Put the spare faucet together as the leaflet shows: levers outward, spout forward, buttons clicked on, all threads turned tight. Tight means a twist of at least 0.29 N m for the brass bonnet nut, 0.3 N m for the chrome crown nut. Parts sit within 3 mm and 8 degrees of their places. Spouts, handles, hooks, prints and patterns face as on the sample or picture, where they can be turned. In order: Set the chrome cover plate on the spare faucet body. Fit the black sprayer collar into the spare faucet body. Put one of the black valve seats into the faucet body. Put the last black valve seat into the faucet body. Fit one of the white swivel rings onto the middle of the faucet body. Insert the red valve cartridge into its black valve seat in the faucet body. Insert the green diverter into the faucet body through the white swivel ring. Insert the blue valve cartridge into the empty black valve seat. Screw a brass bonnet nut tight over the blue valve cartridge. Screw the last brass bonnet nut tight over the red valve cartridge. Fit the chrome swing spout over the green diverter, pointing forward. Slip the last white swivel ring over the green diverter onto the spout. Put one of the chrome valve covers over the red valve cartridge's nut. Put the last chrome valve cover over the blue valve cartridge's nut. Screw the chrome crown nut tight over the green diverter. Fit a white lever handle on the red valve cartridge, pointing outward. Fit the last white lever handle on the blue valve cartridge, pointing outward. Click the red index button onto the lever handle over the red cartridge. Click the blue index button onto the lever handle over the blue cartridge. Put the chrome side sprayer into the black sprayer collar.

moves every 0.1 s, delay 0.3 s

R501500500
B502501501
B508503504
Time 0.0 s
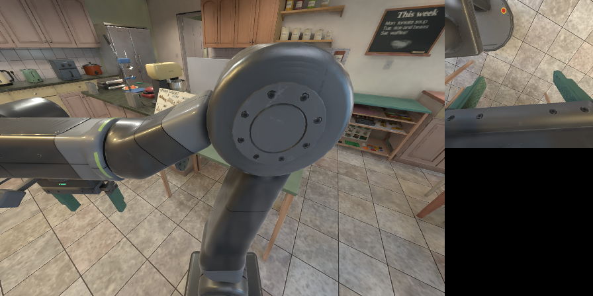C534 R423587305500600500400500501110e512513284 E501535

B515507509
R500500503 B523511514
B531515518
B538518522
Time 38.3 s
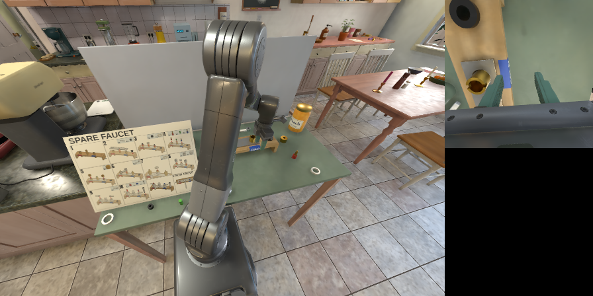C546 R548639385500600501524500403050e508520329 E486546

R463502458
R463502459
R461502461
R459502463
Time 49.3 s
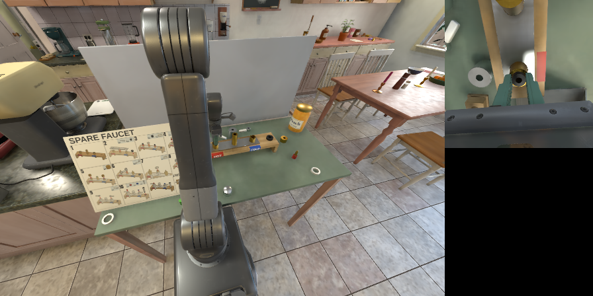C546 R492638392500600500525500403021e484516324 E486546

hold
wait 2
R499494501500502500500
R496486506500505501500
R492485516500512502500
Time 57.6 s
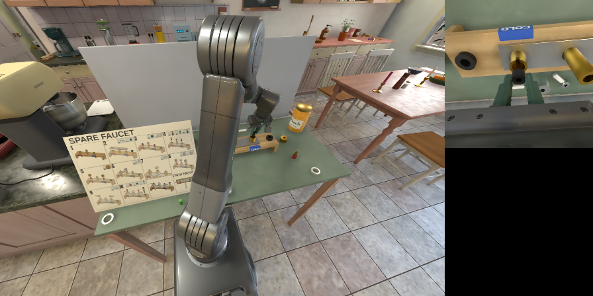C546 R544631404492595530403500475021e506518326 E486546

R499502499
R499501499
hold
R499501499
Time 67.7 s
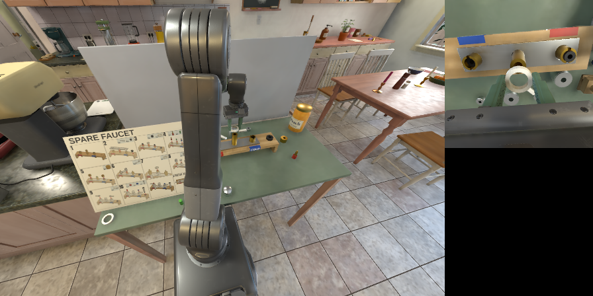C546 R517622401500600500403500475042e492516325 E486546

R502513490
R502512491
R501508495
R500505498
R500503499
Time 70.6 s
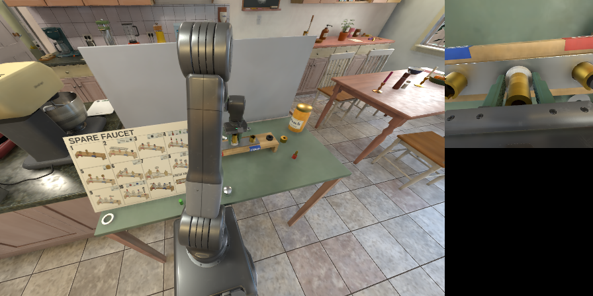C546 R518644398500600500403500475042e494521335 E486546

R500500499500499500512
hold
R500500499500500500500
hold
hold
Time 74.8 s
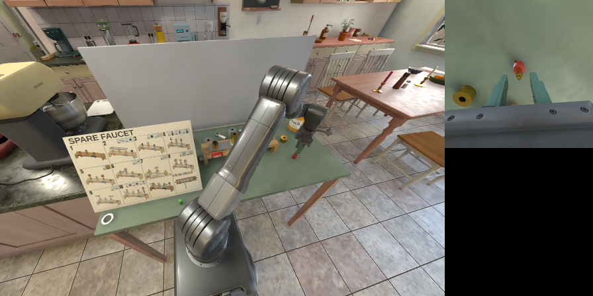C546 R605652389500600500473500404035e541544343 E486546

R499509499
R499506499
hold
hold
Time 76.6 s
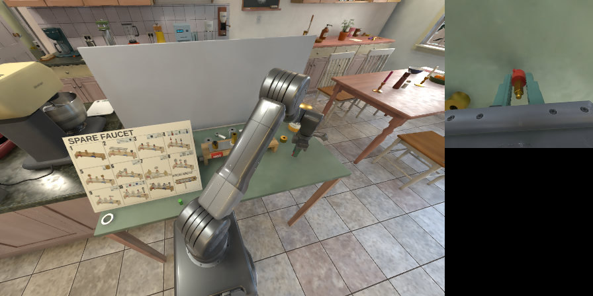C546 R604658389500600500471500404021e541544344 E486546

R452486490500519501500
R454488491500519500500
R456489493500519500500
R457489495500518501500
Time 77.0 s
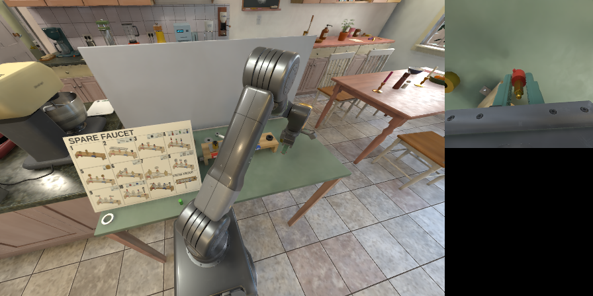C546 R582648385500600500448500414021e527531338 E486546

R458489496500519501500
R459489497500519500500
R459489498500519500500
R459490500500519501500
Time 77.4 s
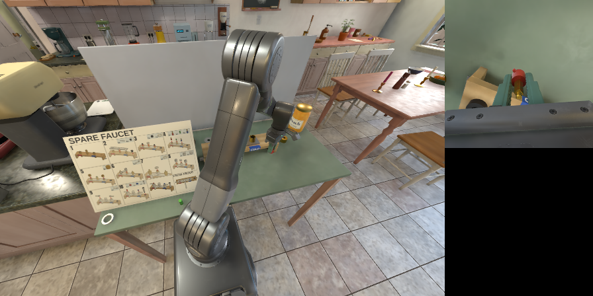C546 R564643382500600500427501432021e515523332 E486546

R459490502500519501500
R459489503500519501500
R458489504500519500500
R457489506500519500500
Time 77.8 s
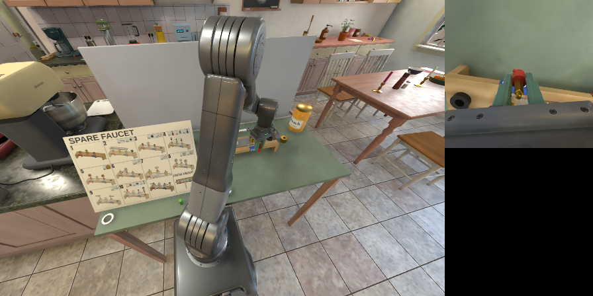C546 R546639382500600500410500456021e505518326 E486546

R456489508500519501500
R454489510500519501500
R452488511500519501500
R450489511500518501500
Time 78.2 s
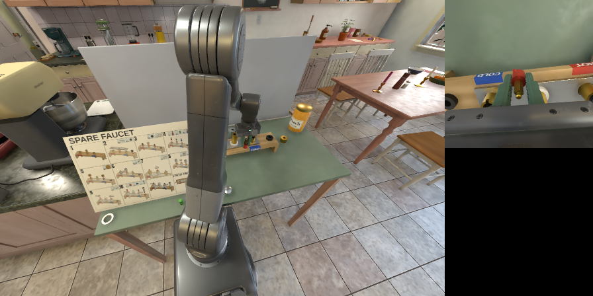C546 R528634384501600500402501483021e497515321 E486546

R450491512500516500500
R456495511500513500500
R466499508501509501500
R478503505501505501500
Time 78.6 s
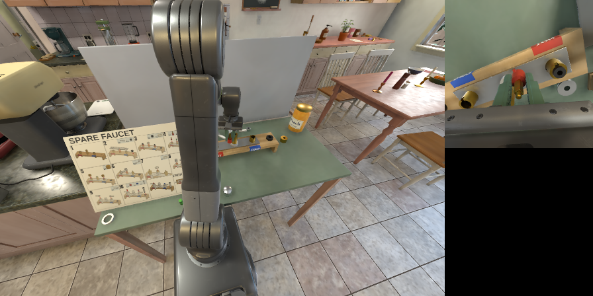C546 R508630389500600500401500510021e489514319 E486546

R490504502500503501500
R497503500
hold
hold
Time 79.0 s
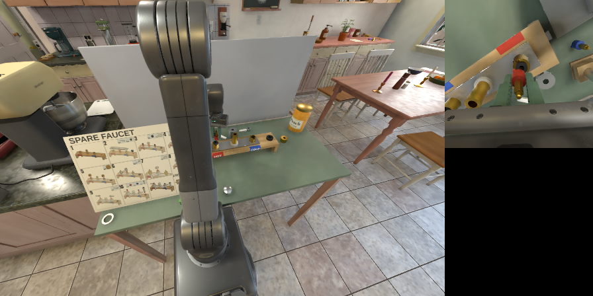C546 R493629393500600500403500524021e485514320 E486546

hold
hold
hold
R501499499
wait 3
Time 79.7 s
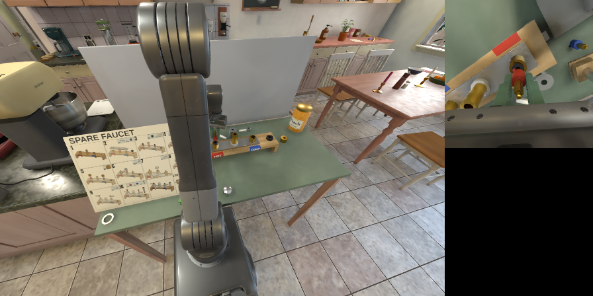C546 R492630393500600500403500526021e484515320 E486546

R499506497500499499500
R499512495500498499500
R499512496
R499507498501499500500
R499505498
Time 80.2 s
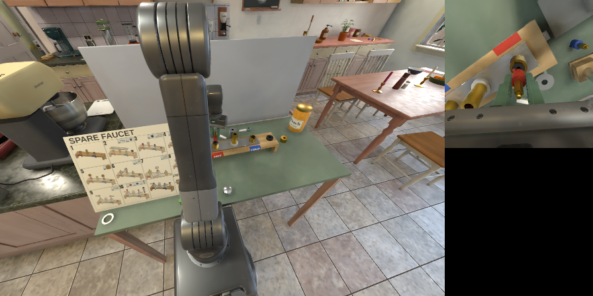C546 R493630393500600500403500525021e484515321 E486546

R500503498500499500500
R500502499
hold
R500502499
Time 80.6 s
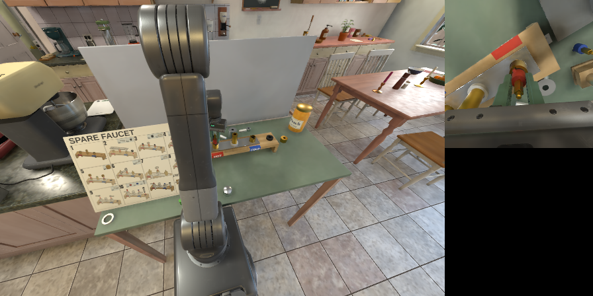C546 R492635392500600500403500523021e484515322 E486546

R500503499
R500504499
R500505499
R500505499
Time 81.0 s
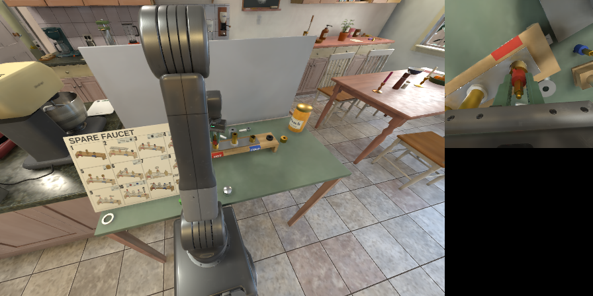C546 R492636392500600500403500523021e484516323 E486546

hold
hold
hold
R500504499
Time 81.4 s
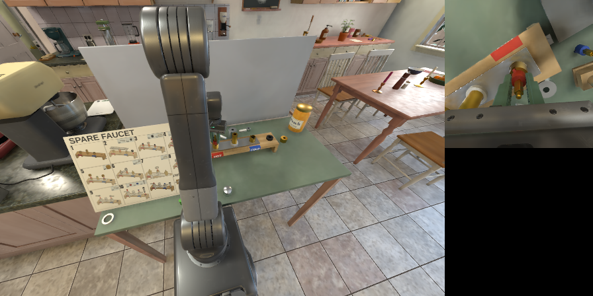C546 R492637392500600500403500523021e484516324 E486546

R500506499
R500507499
R500507499
R500508499
hold
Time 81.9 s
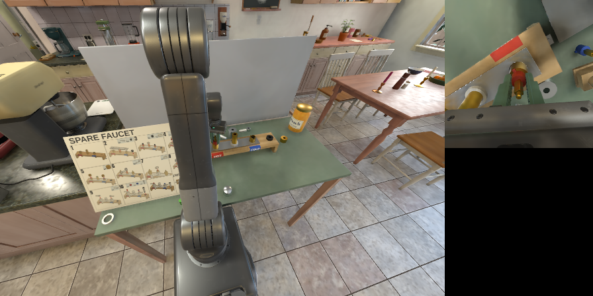C546 R492638392500600500403500523021e483516324 E486546

R500504499
R500500499
R500499499
R500498499
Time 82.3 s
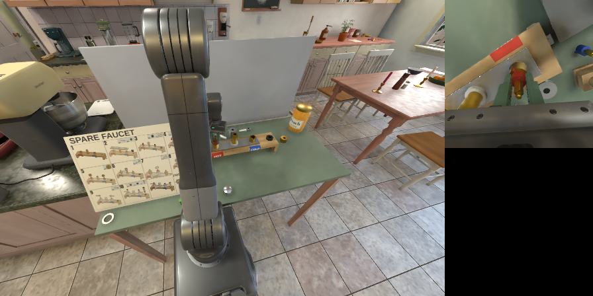C546 R492638392500600500403500523021e483516325 E486546

hold
hold
R500498499500500500512
hold
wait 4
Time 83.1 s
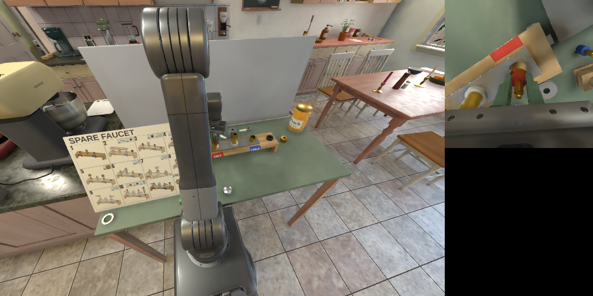C546 R492638392500600500403500523021e484516324 E486546

R500494499
R500482499
R500469497
R500459492
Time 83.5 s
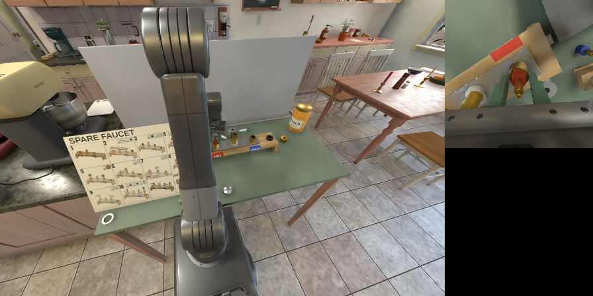C546 R492637392500600500403500523033e484516324 E486546

R502465480
R504483463
R506500452
R507508449
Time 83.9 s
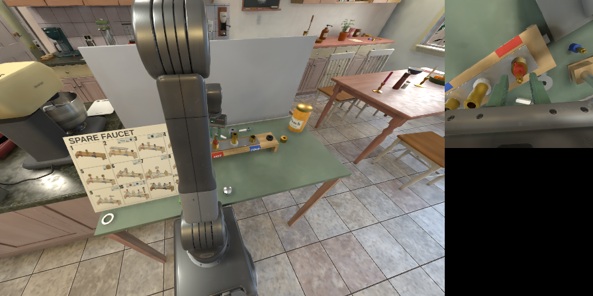C546 R492626391500600500403500523033e484513315 E486546

R505512449
R502514449
R497515450
R492515452
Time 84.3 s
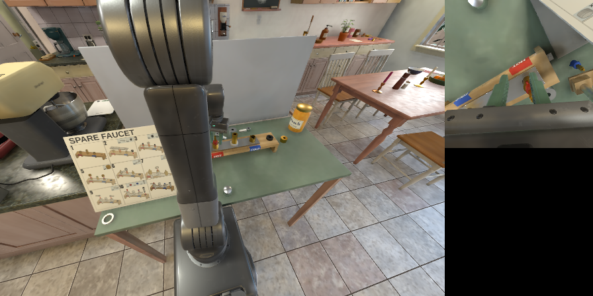C546 R495623373500600500403500523033e487509299 E486546

R484515455
R476516458
R469516463
R464515468
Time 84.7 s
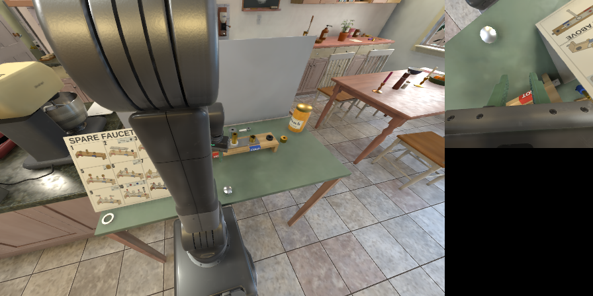C546 R494629352500600500403500523033e488508284 E486546

R459515472
R456515475
R456515477
R458516479
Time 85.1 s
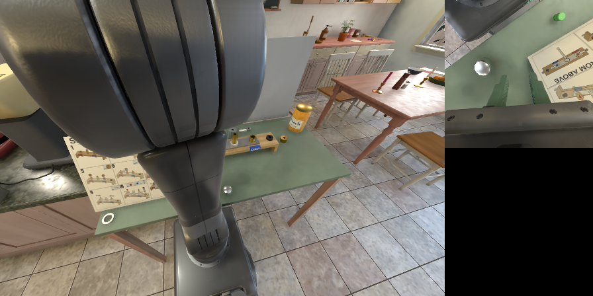C546 R482636336501600501403501523033e493509275 E486546

R464517482
R472517486
R482514492
R491508497
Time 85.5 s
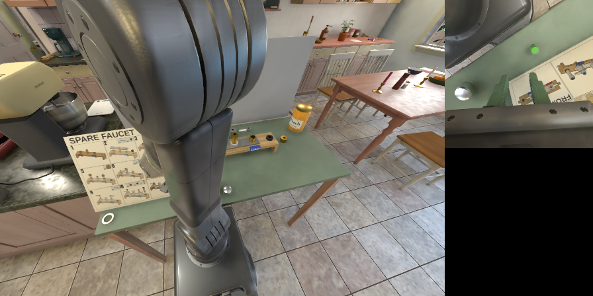C546 R466642326501600501403501523033e492508281 E486546

R497504499
hold
hold
hold
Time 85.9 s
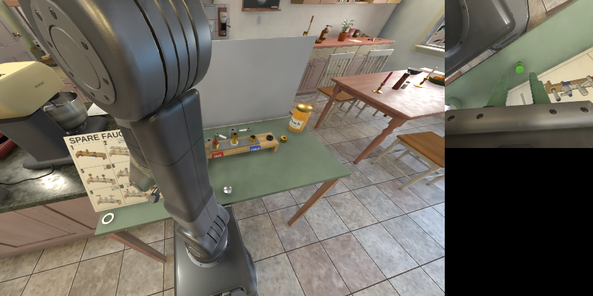C546 R456648321501600500403501523033e483508287 E486546

hold
R500500501
R500500502
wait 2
R501500500
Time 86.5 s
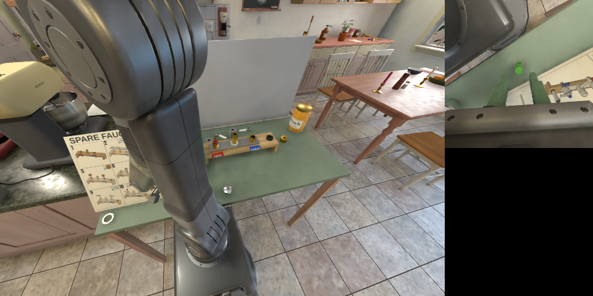C546 R456649321501600500403500523033e482508287 E486546

hold
R500501500500500500494
R500505500
R501510500
R501514501500501501500
R501516501
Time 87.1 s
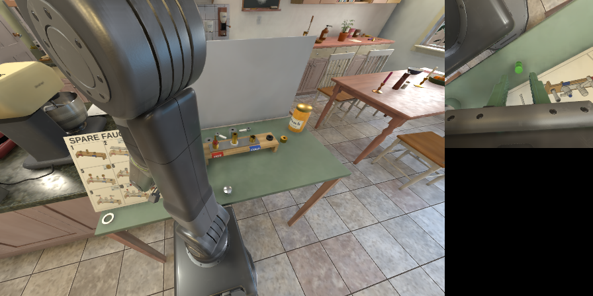C546 R456649321501600500403500523033e482508288 E486546

R501515500
R501513500
R500510500
R500507500
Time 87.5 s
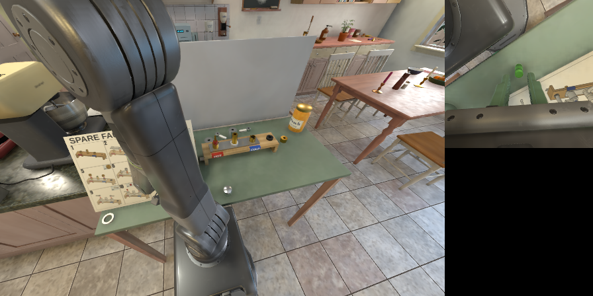C546 R456655321500600500403500524027e473510293 E486546

hold
R501501500
hold
hold
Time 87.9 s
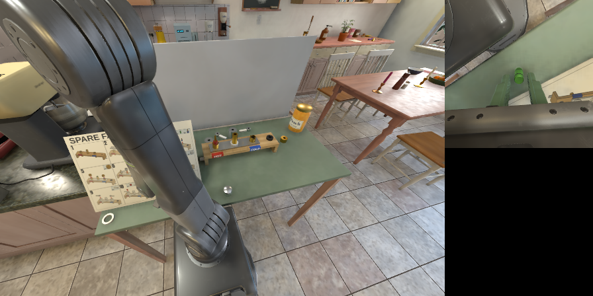C546 R456659321500600500403500524027e465512297 E486546

R500500500500500500473
hold
hold
hold
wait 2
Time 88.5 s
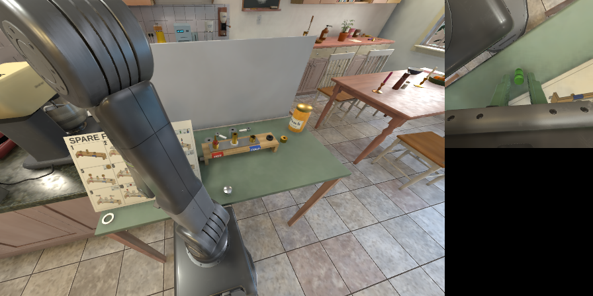C546 R456660321500600500403500524027e464512298 E486546

R501498500
R502488501
R506477504
R518471512
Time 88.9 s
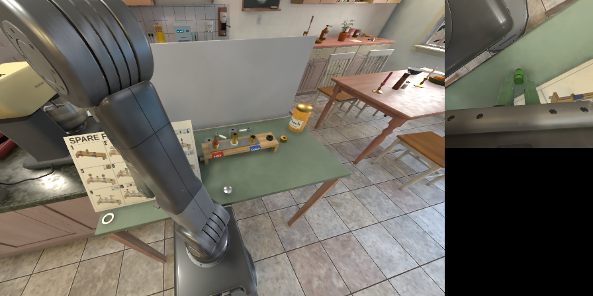C546 R456659321500600500403500524014e464512298 E486546

R529470522
R536473528
R539477530
R540480530
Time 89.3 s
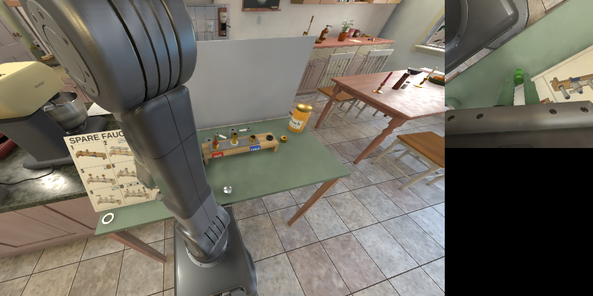C546 R461650325499600500403499523014e479509291 E486546

R540481531
R539481533
R538481535
R536482537
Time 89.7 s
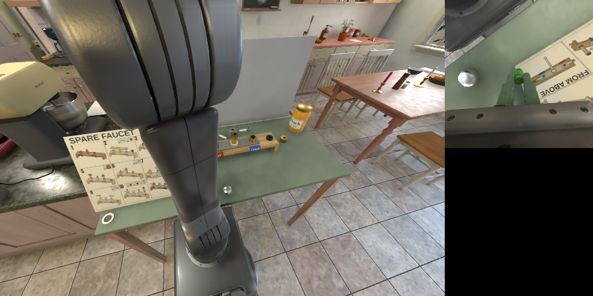C546 R477640337499600500403499524014e489508282 E486546

R534482539
R532482541
R530482542
R527482543
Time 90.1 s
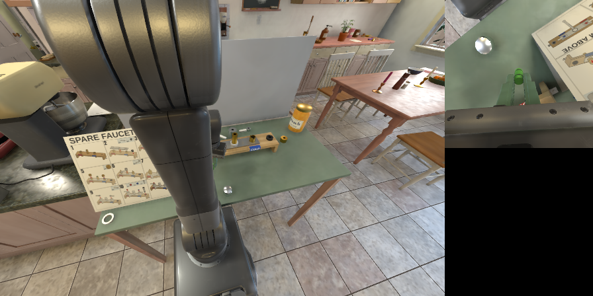C546 R492632352499600500403499524014e488508285 E486546

R525482544
R523482544
R521482545
R520484544
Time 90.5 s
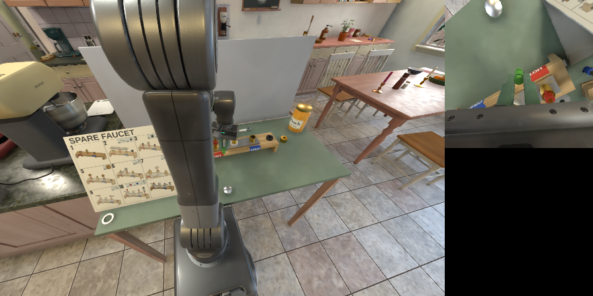C546 R503625367499600500403499523014e488509296 E486546

R519488542
R516493534
R512498525
R506502513
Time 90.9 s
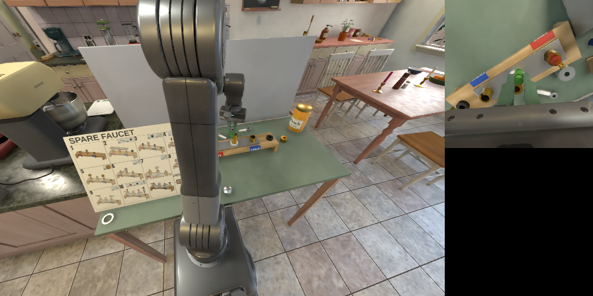C546 R513617387499600500403500523014e490511310 E486546

R502503504
hold
hold
hold
